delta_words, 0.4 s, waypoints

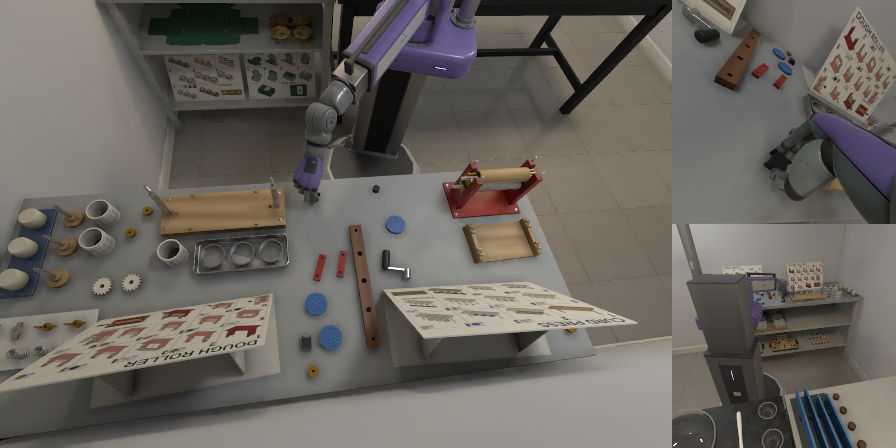R -11 827 497, 0 100 0, -27 0 -96, 18, tips 15 32 122, 23 66 123, 7 65 123, -8 31 76, -18 32 68. Base. Camera 1705, 6 90 43, 100 -7 0

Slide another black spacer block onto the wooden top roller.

R right 0 close 16t503523491i499487497m499487495r500498494l502498494 B500500500
